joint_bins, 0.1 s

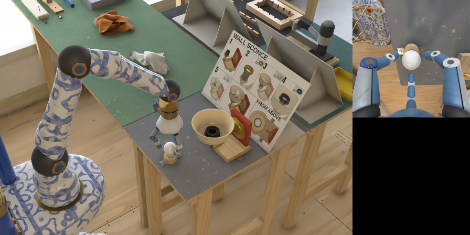R joints -7 19 -20 112 8 50 16, 463 -73 78, 0 0 -100, 84 -54 0, 60, tips 0 -37 146, 33 19 147, -33 19 146. Torso joints 440. Base. Camera -164 -1002 1266, 42 60 -69, 82 -58 0

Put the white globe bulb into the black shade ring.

128 129 128 129 129 126 128 90 128 129 128 128 128 128 129 128 128 128 128 128 128
